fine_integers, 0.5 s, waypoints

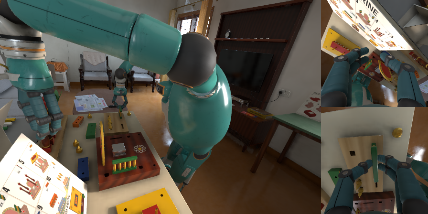R 431 -189 103, 0 0 -100, -96 -29 0, 8, tips 0 -12 145, 12 13 146, -12 14 146. L 466 504 344, 0 1 -100, 85 -52 0, 25, tips 0 22 146, 12 -20 147, -12 -21 147. Base. Camera 241 795 539, -9 -92 -38, -99 5 12
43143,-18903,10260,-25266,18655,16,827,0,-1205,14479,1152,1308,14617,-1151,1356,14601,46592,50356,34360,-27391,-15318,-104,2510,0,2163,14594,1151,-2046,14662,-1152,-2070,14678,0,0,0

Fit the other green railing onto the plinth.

42772,-13274,16130,-28188,13762,-12,0,0,-162,14000,1152,406,14317,-1151,680,14309,46571,50366,34388,-27393,-15321,-112,2527,0,2170,14591,1151,-2056,14657,-1152,-2080,14673,4,2,0
